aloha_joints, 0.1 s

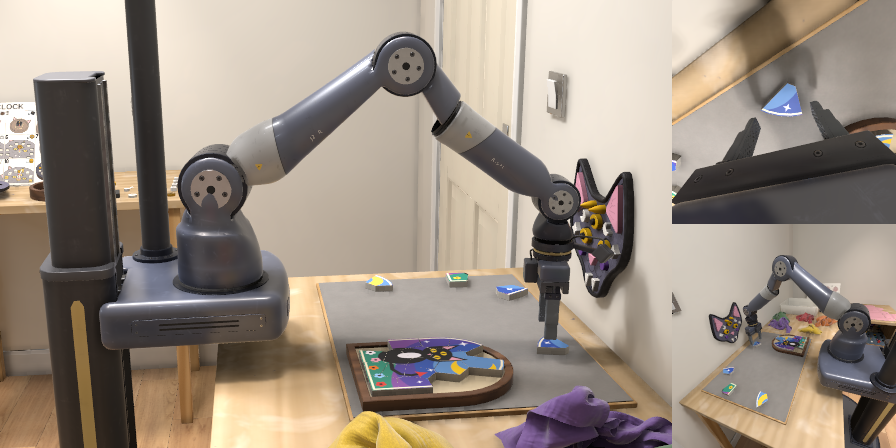R joints 8 63 63 0 54 6, 619 -82 59, -1 -1 -100, -24 -97 1, 73. Torso joints 537. Base. Camera 89 -1400 611, 12 96 -26, 99 -13 -1
[0.144, 1.099, 1.100, -0.008, 0.949, 0.106, 0.67, 0.537, 0.000, 0.000, 0.000]

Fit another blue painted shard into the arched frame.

[0.140, 1.130, 1.064, 0.004, 0.947, 0.112, 0.67, 0.537, 0.000, 0.000, 0.000]
